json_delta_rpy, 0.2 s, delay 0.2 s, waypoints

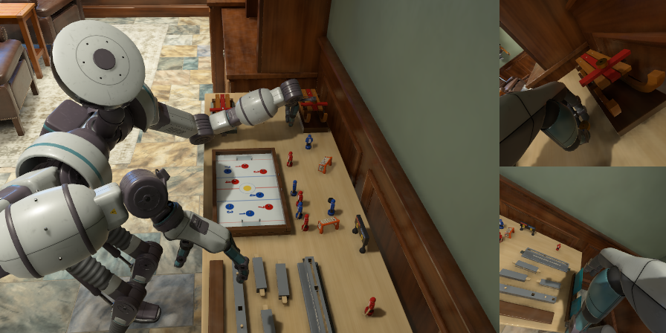R 542 -399 367, 0 0 -100, 100 0 0, 119, tips 21 -14 152, 30 130 154, 6 130 155. L 648 748 43, 1 0 -100, 17 -98 0, 15, tips 21 -39 153, 34 -76 155, 8 -72 154. Base. Camera 711 -965 1127, -12 77 -63, 99 16 2

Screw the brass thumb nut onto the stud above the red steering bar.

{"right": {"position": {"x": 0.0, "y": -0.2, "z": 0.4}, "thumb": {"thumb_x": -0.1, "thumb_y": 0.1, "thumb_z": 0.0}, "index": {"index_x": 0.0, "index_y": -0.1, "index_z": 0.0}, "middle": {"middle_x": 0.0, "middle_y": -0.1, "middle_z": 0.0}}, "left": {"position": {"x": -0.1, "y": 0.1, "z": -0.4}, "rotation": {"roll": 0.0, "pitch": 0.5, "yaw": 0.4}, "grip": 0.01, "thumb": {"thumb_x": 0.9, "thumb_y": -12.7, "thumb_z": -3.7}, "index": {"index_x": -1.5, "index_y": 7.3, "index_z": -2.2}, "middle": {"middle_x": 0.7, "middle_y": 4.8, "middle_z": -1.6}}, "base": {"forward": 0.3, "left": -0.5, "turn_left": 0.0}}
